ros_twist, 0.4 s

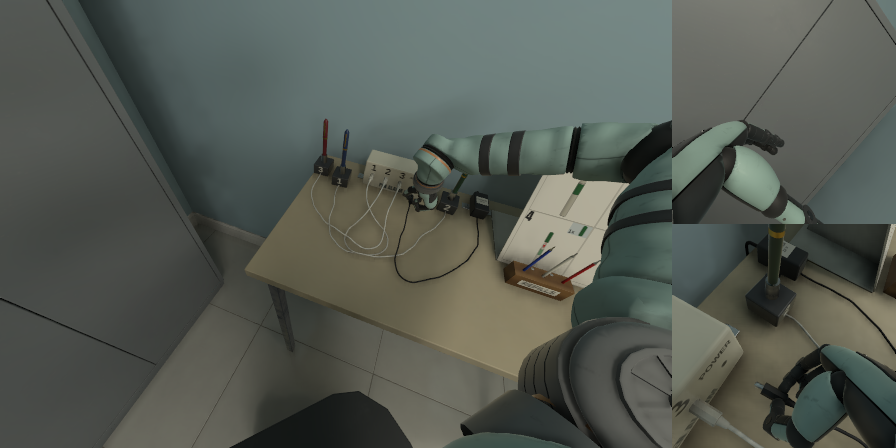R 514 -443 858, 62 13 -78, -60 -56 -57, 3, tips 15 27 91, 16 47 92, 6 37 55. L 434 257 1338, 86 -50 -7, -51 -86 -4, 81, tips 13 10 103, 18 -89 104, 3 -89 105. Base. Head -24 39. Camera 168 -35 1307, 57 -31 -76, -40 -91 8

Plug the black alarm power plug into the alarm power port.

right_twist: {linear: {x: 0.047, y: -0.050, z: 0.000}, angular: {x: 0.00, y: 0.00, z: 0.00}}
right_gripper: {position: 0.000}
right_thumb: {thumb_x: 0.000, thumb_y: 0.000, thumb_z: 0.000}
right_index: {index_x: 0.000, index_y: 0.000, index_z: 0.000}
right_middle: {middle_x: 0.000, middle_y: 0.000, middle_z: 0.000}
left_twist: {linear: {x: 0.000, y: 0.000, z: 0.000}, angular: {x: 0.00, y: 0.00, z: 0.00}}
left_gripper: {position: 0.081}
left_thumb: {thumb_x: 0.000, thumb_y: 0.000, thumb_z: 0.000}
left_index: {index_x: 0.000, index_y: 0.000, index_z: 0.000}
left_middle: {middle_x: 0.000, middle_y: 0.000, middle_z: 0.000}
cmd_vel: {linear: {x: 0.000, y: 0.000}, angular: {z: 0.000}}
head: {pan: 0.00, tilt: 0.00}
